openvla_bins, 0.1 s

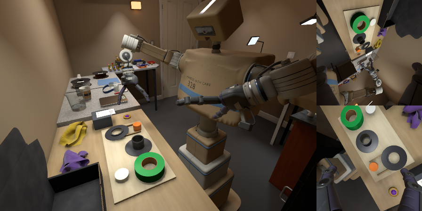R -136 -19 806, 13 98 15, -97 10 23, 126, tips 0 -85 140, 0 84 141. L 118 20 463, -69 32 65, -72 -23 -66, 126, tips 0 100 127, 0 -102 128. Base. Camera 542, -3 -89 -45

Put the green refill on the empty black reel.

124 139 133 140 133 133 255 128 128 128 128 128 128 129 128 128 155 116 102 255 128 128 128 128 128 128 128 128 128
